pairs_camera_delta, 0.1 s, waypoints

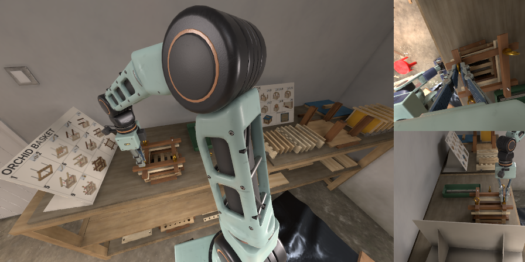R -239 131 567, 0 77 64, -19 -63 76, 10. Base. Camera 629, 0 -77 -64

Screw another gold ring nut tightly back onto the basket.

position x=+0 y=+0 z=+0 rotation rx=+0.1 ry=+1.7 rz=+1.3 grip=+32 | base forward=+0 left=+0 turn_left=+0.0
